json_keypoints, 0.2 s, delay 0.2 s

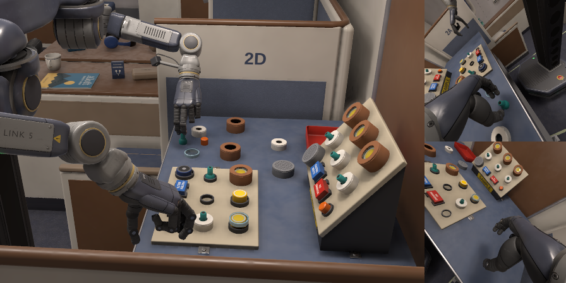R 341 -250 132, 0 0 -100, 94 34 0, 68, tips 15 5 124, 24 88 126, 6 88 126, -10 40 66, -22 39 59. L 306 359 54, 0 1 -100, 0 100 1, 34, tips 15 -22 124, 24 -71 125, 6 -71 125, -10 -40 66, -21 -39 59. Base. Camera 489 -989 699, -6 89 -46, 100 7 0
{"right": {"points": [341.2, -250.6, 251.5, 299.6, -265.3, 131.6, 382.1, -235.1, 131.4], "thumb": [15.1, 5.3, 124.4], "index": [23.5, 88.1, 125.5], "middle": [6.2, 88.1, 125.6], "ring": [-9.9, 39.9, 66.1], "little": [-21.5, 38.8, 59.5]}, "left": {"points": [305.7, 357.8, 174.2, 306.1, 385.6, 54.4, 306.0, 331.9, 54.0], "thumb": [15.1, -22.0, 124.3], "index": [23.5, -70.9, 125.4], "middle": [6.4, -70.8, 125.2], "ring": [-10.1, -40.4, 66.2], "little": [-21.2, -39.3, 59.2]}, "base": [0.0, 0.0, 0.000]}

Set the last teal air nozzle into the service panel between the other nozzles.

{"right": {"points": [341.4, -250.5, 251.5, 299.7, -265.1, 131.6, 382.3, -234.9, 131.5], "thumb": [15.1, 5.4, 124.5], "index": [23.5, 88.3, 125.5], "middle": [6.1, 89.0, 125.6], "ring": [-9.9, 40.0, 65.7], "little": [-21.3, 38.9, 59.6]}, "left": {"points": [305.7, 357.1, 155.4, 306.3, 373.3, 35.6, 306.2, 343.0, 35.3], "thumb": [15.1, -32.7, 124.3], "index": [23.4, -58.1, 125.5], "middle": [6.4, -58.0, 125.2], "ring": [-10.2, -40.4, 65.6], "little": [-20.9, -39.3, 59.2]}, "base": [-0.1, 0.0, 0.000]}
